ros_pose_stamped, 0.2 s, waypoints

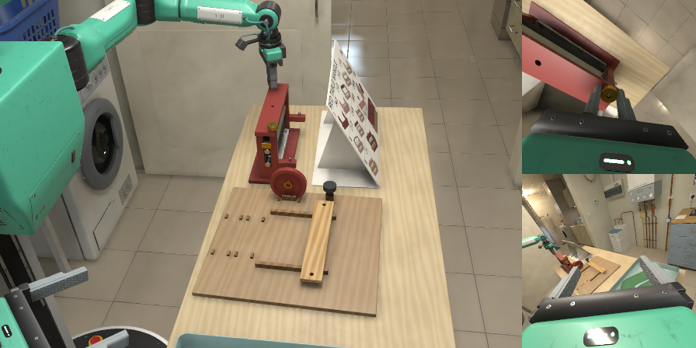R 430 -426 446, 69 71 -16, 70 -70 -11, 110. L 498 673 193, 0 0 -100, -36 93 0, 28. Base. Camera 737 -846 984, -15 79 -60, 99 14 -7
right_pose: {position: {x: 0.4295, y: -0.4258, z: 0.4459}, orientation: {x: -0.718, y: -0.257, z: -0.580, w: 0.286}}
right_gripper: {position: 0.1100}
left_pose: {position: {x: 0.4982, y: 0.6732, z: 0.1934}, orientation: {x: -0.185, y: 0.983, z: 0.000, w: 0.001}}
left_gripper: {position: 0.0283}
base: {forward: 0.0000, left: 0.0000, turn_left: 0.000}

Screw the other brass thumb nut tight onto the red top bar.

right_pose: {position: {x: 0.4297, y: -0.4258, z: 0.4458}, orientation: {x: -0.718, y: -0.257, z: -0.581, w: 0.286}}
left_pose: {position: {x: 0.4981, y: 0.6727, z: 0.1934}, orientation: {x: -0.204, y: 0.979, z: -0.001, w: 0.000}}
left_gripper: {position: 0.0433}
base: {forward: 0.0001, left: -0.0002, turn_left: -0.001}
